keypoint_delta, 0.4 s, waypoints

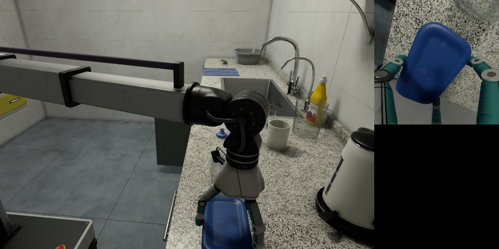R 101 404 371, -1 100 -6, 99 1 -10, 125, tips 0 -72 147, 60 35 146, -60 34 147. Camera 1305, 0 43 90, 100 0 0

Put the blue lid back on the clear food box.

R500477500515500499485500502t500507501i492494502m508494502
